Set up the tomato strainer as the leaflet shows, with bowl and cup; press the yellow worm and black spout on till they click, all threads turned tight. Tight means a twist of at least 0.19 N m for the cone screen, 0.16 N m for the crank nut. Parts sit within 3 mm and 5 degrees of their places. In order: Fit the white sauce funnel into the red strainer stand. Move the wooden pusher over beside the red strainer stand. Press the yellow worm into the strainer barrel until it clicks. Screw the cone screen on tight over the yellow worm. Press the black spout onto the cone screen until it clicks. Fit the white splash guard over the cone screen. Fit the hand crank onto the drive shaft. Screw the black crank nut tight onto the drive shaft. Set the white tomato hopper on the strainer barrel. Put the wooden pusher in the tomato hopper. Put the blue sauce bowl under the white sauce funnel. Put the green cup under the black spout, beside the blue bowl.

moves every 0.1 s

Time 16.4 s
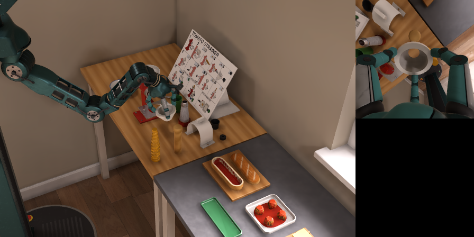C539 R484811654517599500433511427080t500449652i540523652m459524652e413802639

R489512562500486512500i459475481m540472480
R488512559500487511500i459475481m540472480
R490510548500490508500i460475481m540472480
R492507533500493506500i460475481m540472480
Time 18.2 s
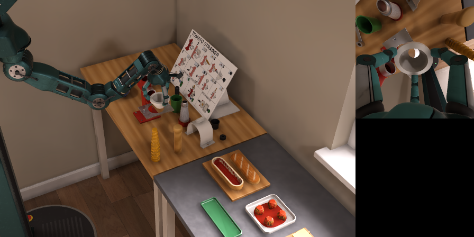C539 R477817680500600501448501415080t500449652i540523652m459524652e415797655

R496511508i460475481m540471480
R494514512i460475481m540471480
R492513513i460475481m540471480
R492512513i460475481m540471480
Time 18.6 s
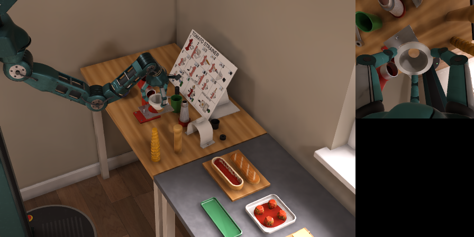C539 R474822685500600501448501415080t500449652i540523652m459524652e412801657

R493511511i460475482m540471480
R495512508i460475482m540471480
R497513505i460475482m540471480
R499514502i460475482m540471480
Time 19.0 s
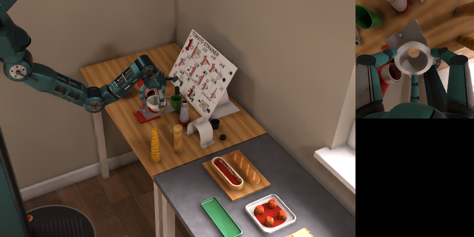C539 R472827688500600501448501415080t500449652i540523652m459524652e409805658

R500513501i460475482m540471480
R500512500i460475482m540471480
R500511500i460475482m540471480
R500510500i461475482m540471480
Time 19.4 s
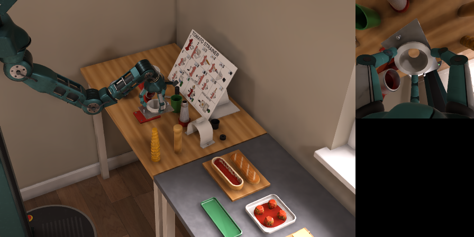C539 R472833689500600501448500415080t500449652i540523652m459524652e407807658

R500509500i461475482m540471480
R500506500t500533491i461475482m540471480
Ri461475482m540471480
R500501500499500500500i461475482m540471480
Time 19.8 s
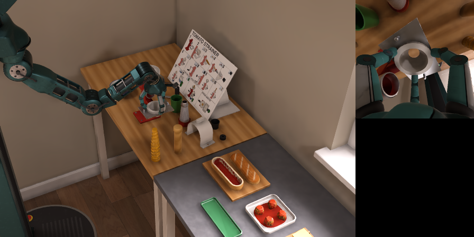C539 R472835689500600501448501415080t500449652i540523652m459524652e406807658

Ri461475482m540471480
Ri461475482m540471480
Ri461475482m540471480
Ri461475482m540471480
Ri461475482m540471480
Ri461475482m540471480
Ri461475482m540471480
Rt500530493i464477485m538475484
Rt500514498i483489496m518487496
Rt500499500i500500501m500500501
Rt500499500i501500500m499500500
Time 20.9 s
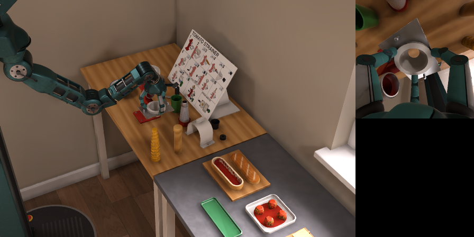C539 R472835689500600500448500415082t500448652i541524652m458524652e406807658

Rt500499500i501501500m499501500
R500502500t500499500i501501500m499501500
Rt500497500i502501500m497502500
Rt500490500i510506499m490506500
